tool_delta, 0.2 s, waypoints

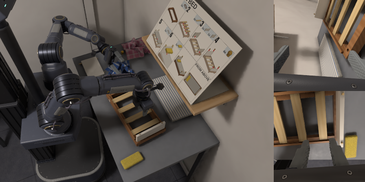R 36 1047 655, 1 100 0, 49 0 -87, 36. L -88 1101 984, 61 20 -77, -25 97 5, 110. Base. Camera 2019, 1 81 59, 100 -1 0

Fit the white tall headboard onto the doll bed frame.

R500500500 L501505480490490491500 B500500500
